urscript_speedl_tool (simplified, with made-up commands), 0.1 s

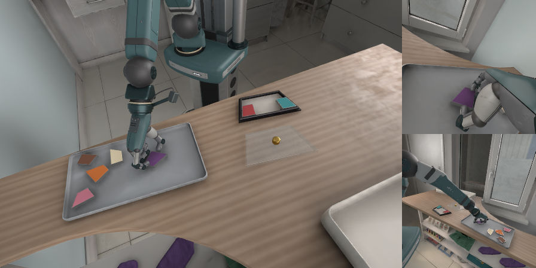R -180 518 332, 21 97 -12, -48 -1 -88, 25, tips 16 18 108, 17 73 107, 6 43 72. Base. Camera 530, -7 78 62, 100 9 0

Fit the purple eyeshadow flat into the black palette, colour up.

speedl(in_tool([0.000, 0.000, 0.000, 0.00, 0.00, 0.00]), a=5)
rq_move(169)
set_thumb([0.000, 0.000, 0.000])
set_index([-0.003, 0.011, 0.003])
set_middle([0.000, 0.000, 0.000])
set_base([0.000, 0.000, 0.00])
